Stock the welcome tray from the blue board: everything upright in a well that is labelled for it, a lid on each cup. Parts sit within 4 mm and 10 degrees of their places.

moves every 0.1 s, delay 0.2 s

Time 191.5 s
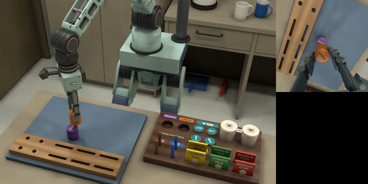C537 R450705491499600500461500592041e493590555

R554500504
R554500504
R553499504
R553500505
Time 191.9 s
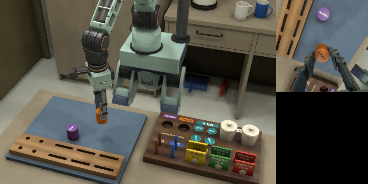C537 R474705492499600500461500592041e502586560

R553500505
R554501504
R553502504
R553503504
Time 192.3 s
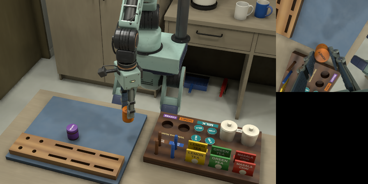C537 R495705494499600500461500592041e508584564

R554504504
R552505504501501499500
R552507504
R550511504
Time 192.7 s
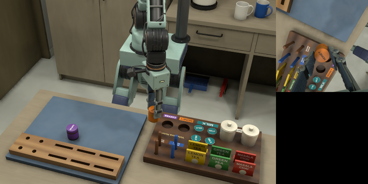C537 R518707495499600500461500592041e515583565

R546514504
R536516503
R525516501
R513515501
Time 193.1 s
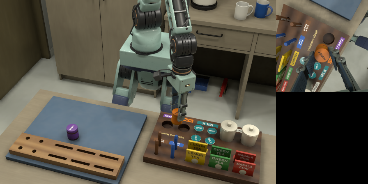C537 R539712497500600501462499593041e522585562

R505511500
hold
R501501500
hold
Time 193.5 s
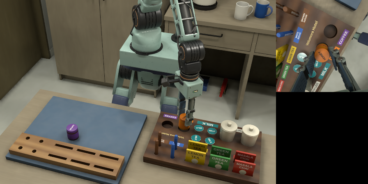C537 R544718497500600500462500593041e525587558

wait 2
R499500501
R499502501499500501500
R499504500
R500505500
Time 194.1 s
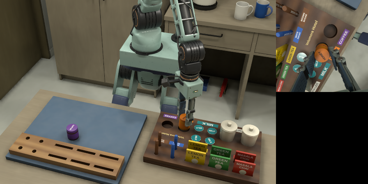C537 R544718497500600500462500593041e525587558

R500505500
R500505501
R500506501
R500506500
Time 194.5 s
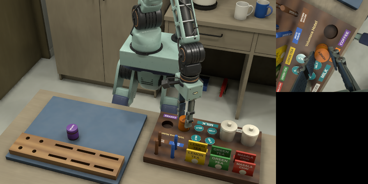C537 R544720497499600499462500592041e526588557

R500505499
R500505499
R500505500
R500505500
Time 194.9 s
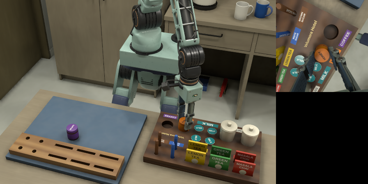C537 R544723497499600500462500592041e527589556

R500503500
R500501500
hold
hold
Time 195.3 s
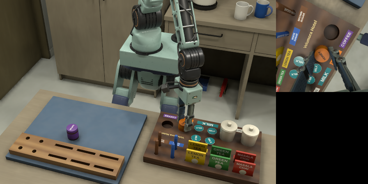C537 R544725497499600499462500592041e527590555

R500500500500500500517
hold
hold
hold
R500496500
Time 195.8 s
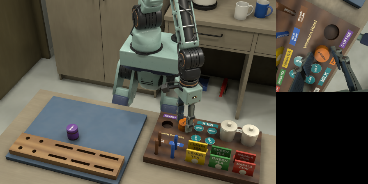C537 R544725497499600499462500592058e527590555

R500488500
R494479500
R483473499
R469474497
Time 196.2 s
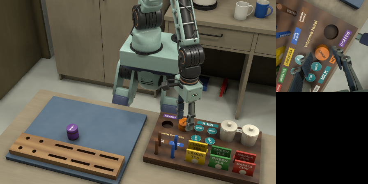C537 R544721497499600499462500592058e526589556

R457481496
R450488495
R448492495
R448495496
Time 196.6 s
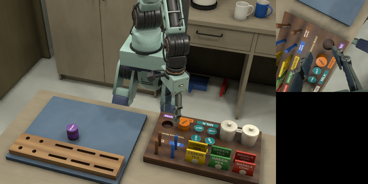C537 R529711496500600499462501592058e520584563

R449497496
R448498495
R448498495
R448499495
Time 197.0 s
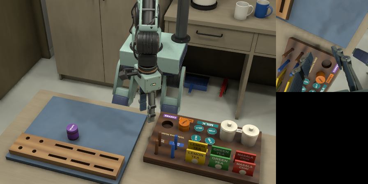C537 R506709495500600500462500592058e513584563

R448500496
R448501496
R447501495
R448502495500499500500
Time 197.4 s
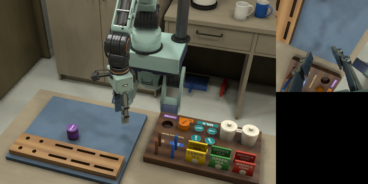C537 R483709493500600500462500592058e506585560

R448503496
R449504495
R452505496
R458507496
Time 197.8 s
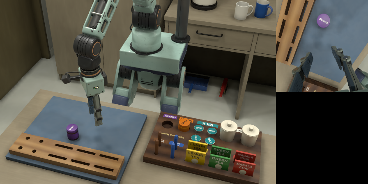C537 R457710491501600500461500592058e494591554

R466508497
R476509498
R486509499
R494507499
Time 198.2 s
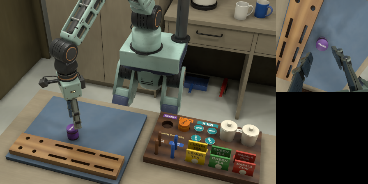C537 R443713490501600501461500592058e487595550

hold
R500500500
hold
hold
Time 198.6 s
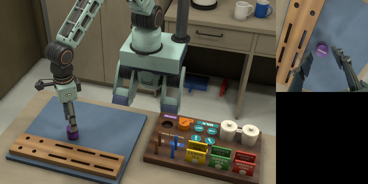C537 R440715490500600500461500592058e485597548

R500505500
R500511500
R500514499
R500515500
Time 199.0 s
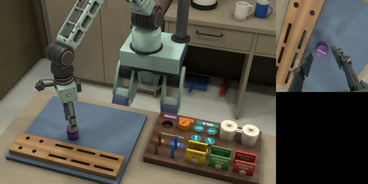C537 R440717490500600500461500592058e485597548

R500513500
R500509500
R500504500
hold
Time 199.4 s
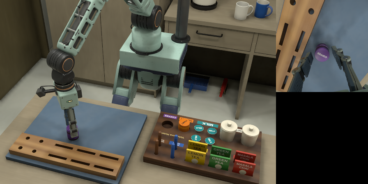C537 R440723490500600500461500592058e483600545

hold
R500500500500500500478
hold
hold
hold
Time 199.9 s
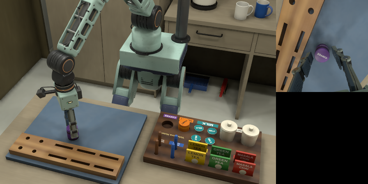C537 R440723490500600500461500592056e483600545

hold
hold
R502496501500500500495
R504488501
R515483502
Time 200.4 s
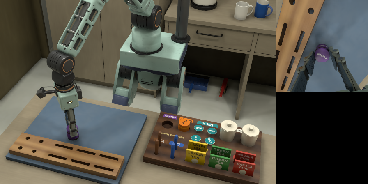C537 R440723490500600500461500592041e483600545

R531483505
R543486506
R550490507
R553493508
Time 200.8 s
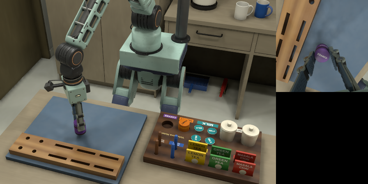C537 R450716491500600500461500592041e489595549

R553495509
R552497508
R553498508
R553499508
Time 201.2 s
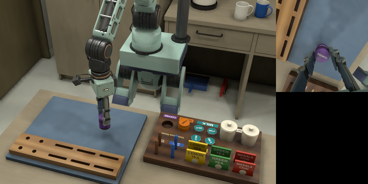C537 R473713494499600500461500592041e500588556

R553499508
R553500508
R553501509501501500500
R552502508
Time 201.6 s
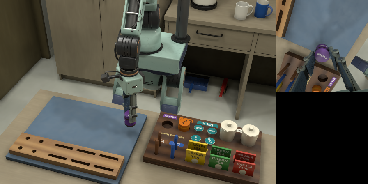C537 R496713497500600500461500592041e508585561

R550503507500500499500
R545505507
R537506506
R526507504
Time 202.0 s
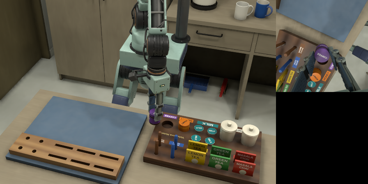C537 R521715501499600500462500592041e517584564

R515508502
R507507501
hold
hold
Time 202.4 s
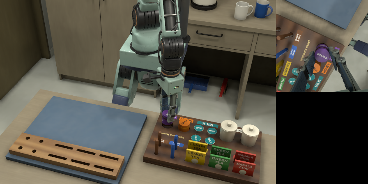C537 R529718502500600500462500592041e520584563

hold
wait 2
R499501500
R499503500
R500505500
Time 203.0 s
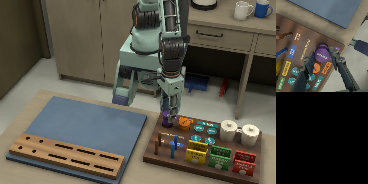C537 R529718502500600500462500592041e520585562

R500505501
R500505501
R500505500
R500506500
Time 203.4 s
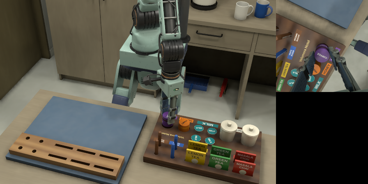C537 R529720502500600500462500592041e520585561

R500506500
R500505500
R500505500
R500505500
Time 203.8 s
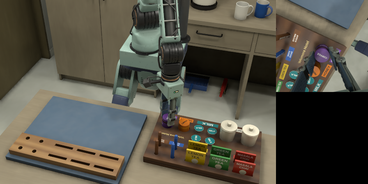C537 R529723502500600500462500592041e521586559

R500505500
hold
R500500500
hold
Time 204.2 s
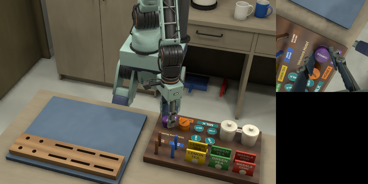C537 R529724502500600500462500592041e521587558

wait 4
R500500500500500500513
hold
hold
hold
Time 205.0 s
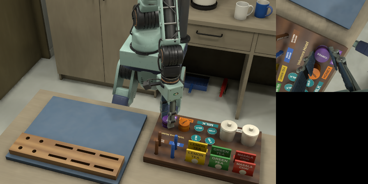C537 R529724502500600500462500592046e521587558

hold
R500494500
R500486501
R500474501
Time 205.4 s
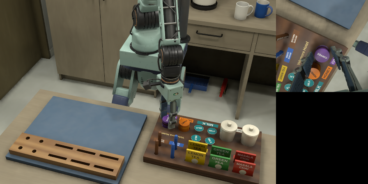C537 R529724502500600500462500592054e521587558

R501463502
R502455506
R503452511
R505453518
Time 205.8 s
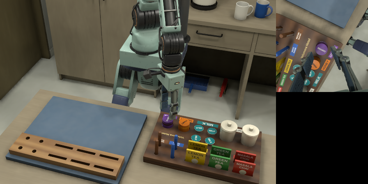C537 R529711503500600500462500592054e519583566

R508456525
R509461529
R509464530
R508469527
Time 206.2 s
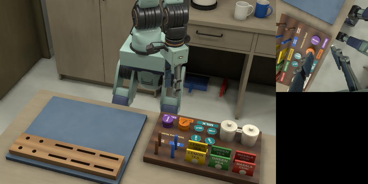C537 R532691511500600499462501592054e515577584

R507476522
R505483515
R503488510
R502494505
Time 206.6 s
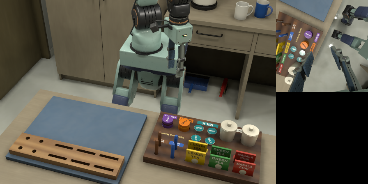C537 R535678522500600499462501593054e511576600

hold
hold
hold
hold
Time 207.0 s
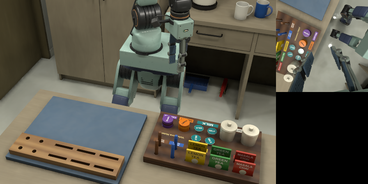C537 R536676524500600500462500592054e510576603

hold
hold
hold
hold
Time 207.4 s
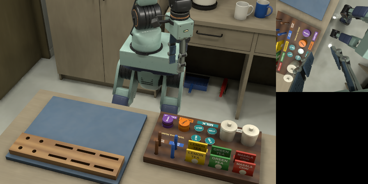C537 R536676524500600500462500593054e510576603

hold
hold
hold
hold
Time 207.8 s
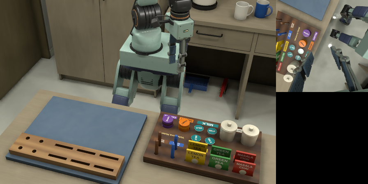C537 R536676524500600500462500593054e510576603

done
